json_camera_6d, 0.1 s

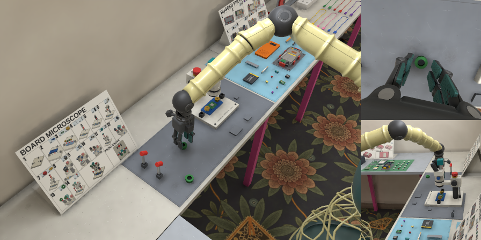R 13 87 1500, 1 69 73, 78 -46 43, 45. Camera 1204, 0 -68 -73
{"arm": {"position": [0.013, 0.087, 1.500], "rotation": [-0.624, -0.565, 0.540, 0.781, -0.455, 0.426], "gripper": 0.045}}

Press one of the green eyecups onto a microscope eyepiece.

{"arm": {"position": [0.013, 0.088, 1.502], "rotation": [-0.625, -0.566, 0.538, 0.781, -0.454, 0.429], "gripper": 0.045}}
